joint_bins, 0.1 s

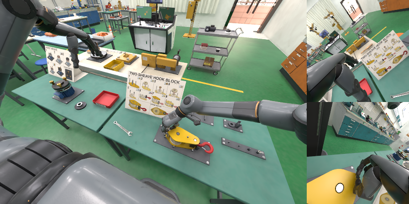R joints 89 33 -114 82 -29 45 81, 432 65 870, -1 -1 -100, -58 81 -1, 1, tips 17 32 107, 25 56 109, 6 43 71, -13 40 63. L joints -16 79 59 124 91 -97 22, 405 451 1247, 0 0 -100, -100 0 0, 96, tips 17 13 122, 29 -106 123, 6 -107 125, -18 -107 121. Torso joints 682. Base. Camera 123 31 1436, 62 27 -73, 40 -92 0

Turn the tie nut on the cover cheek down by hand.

135 135 118 146 130 92 160 0 128 128 128 128 128 128 128 128 127 128 128 127 128 128 128 128 128 128 128 255 128 128 128 128 128 128 128 128 128 128 128 128 128 128 128 128
